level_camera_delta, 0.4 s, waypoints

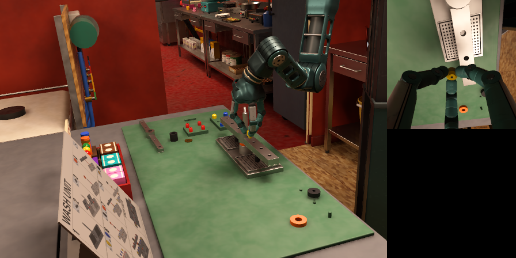R 128 451 1106, 0 100 1, 91 0 -42, 13, tips 0 -15 152, 14 8 152, -13 7 153. Base. Camera 1487, -3 37 93, 100 9 0

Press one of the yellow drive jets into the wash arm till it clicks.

R550515456500480499487t500512494i486492492m516490490 B500500500
